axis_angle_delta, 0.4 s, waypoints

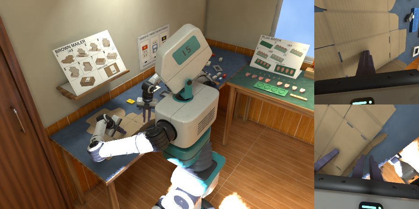R 398 -88 102, 8 5 -100, -83 -55 -9, 17. L 514 19 16, 1 -59 -81, 0 -81 59, 0. Base. Camera -482 881 1167, 51 -63 -58, -79 -61 -4

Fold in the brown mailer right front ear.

right position: -1.9 -3.2 0.0; rotation: -0.14 -0.03 0.99 29.7; gripper: 0.8
left position: -0.2 -0.1 -2.2; rotation: 0.95 0.31 0.05 1.2; gripper: 0.5
base: 0.0 0.0 0.0
